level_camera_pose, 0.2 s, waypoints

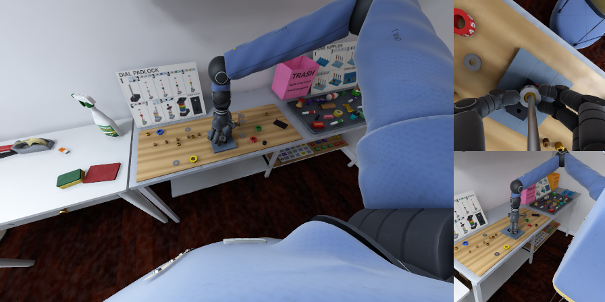R -25 604 543, -1 100 -1, -67 -1 -74, 29, tips 0 -27 158, 15 24 160, -15 24 160. Base. Camera 637, 0 79 61, 100 0 0
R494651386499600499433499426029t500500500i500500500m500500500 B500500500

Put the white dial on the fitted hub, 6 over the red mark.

R494651386499600499433499426037t500496500i500504500m500504500
